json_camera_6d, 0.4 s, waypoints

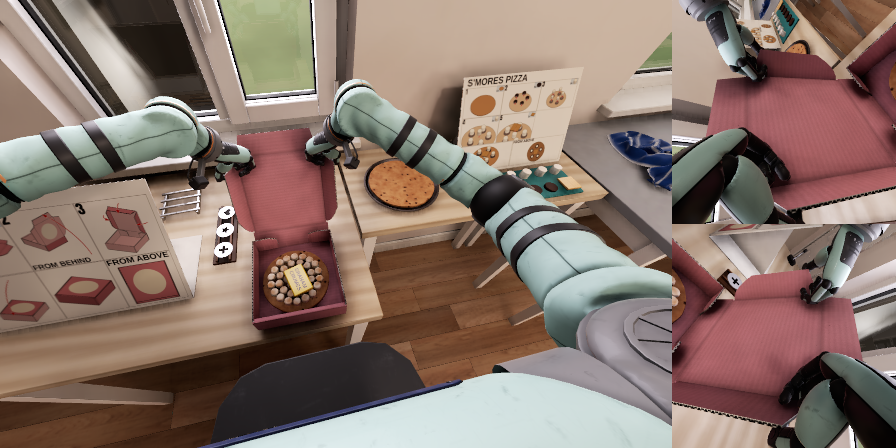R -26 -143 619, 18 34 92, -96 -16 25, 1, tips 10 27 91, 16 44 88, 5 38 53. L -228 -112 593, -28 40 87, -78 44 -45, 15, tips 10 -13 91, 16 -44 90, 5 -36 61. Base. Head -12 52. Camera 1480, 1 -59 -81
{"right": {"position": [-0.026, -0.143, 0.619], "rotation": [-0.235, 0.928, -0.291, -0.955, -0.165, 0.246], "gripper": 0.001, "thumb": [0.010, 0.027, 0.091], "index": [0.016, 0.044, 0.088], "middle": [0.005, 0.038, 0.053]}, "left": {"position": [-0.228, -0.112, 0.593], "rotation": [0.562, 0.804, -0.193, -0.779, 0.436, -0.451], "gripper": 0.015, "thumb": [0.010, -0.013, 0.091], "index": [0.016, -0.044, 0.090], "middle": [0.005, -0.036, 0.061]}, "base": [0.000, 0.000, 0.000], "head": [-0.209, 0.908]}

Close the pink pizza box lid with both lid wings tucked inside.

{"right": {"position": [-0.026, -0.143, 0.619], "rotation": [-0.236, 0.928, -0.289, -0.954, -0.165, 0.249], "gripper": 0.000, "thumb": [0.016, 0.042, 0.084], "index": [0.018, 0.038, 0.087], "middle": [0.005, 0.038, 0.053]}, "left": {"position": [-0.227, -0.111, 0.593], "rotation": [0.563, 0.803, -0.193, -0.777, 0.435, -0.456], "gripper": 0.000, "thumb": [0.014, -0.027, 0.088], "index": [0.019, -0.033, 0.085], "middle": [0.005, -0.036, 0.056]}, "base": [0.000, 0.000, 0.000], "head": [-0.209, 0.909]}
